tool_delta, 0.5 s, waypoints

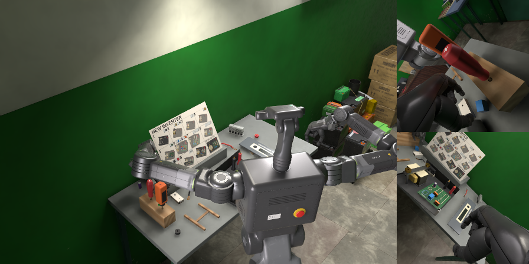R 569 1105 1485, 0 100 0, -83 0 55, 23, tips 15 21 124, 15 73 126, 7 43 74, -10 40 66, -21 40 59. L -182 1284 1341, 15 98 9, -54 1 84, 26, tips 15 -18 124, 15 -75 126, 6 -44 74, -10 -40 66, -21 -39 59. Base. Camera 1375, 0 57 82, 100 1 0

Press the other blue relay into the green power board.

R500500500500500500499t500500500i499500500m500500500r500500500l500501499 L505502517500500504501t500500500i500500500m500500501r500500500l500500500 B500500500
